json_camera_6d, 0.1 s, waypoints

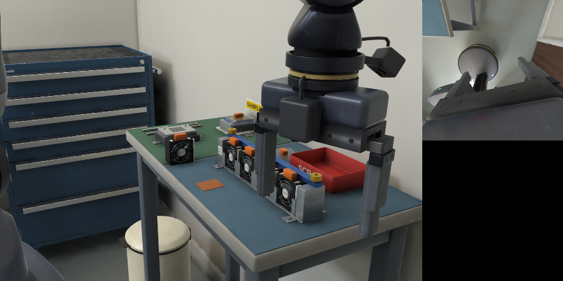R 104 63 435, 0 95 32, 71 23 -67, 110. Base. Camera 382, 0 -95 -32
{"arm": {"position": [0.104, 0.063, 0.435], "rotation": [0.708, -0.229, 0.668, 0.706, 0.227, -0.671], "gripper": 0.110}, "base": [0.000, 0.000, 0.000]}

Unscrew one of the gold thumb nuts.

{"arm": {"position": [0.104, 0.063, 0.434], "rotation": [0.708, -0.229, 0.668, 0.706, 0.227, -0.671], "gripper": 0.110}, "base": [0.028, 0.005, 0.000]}
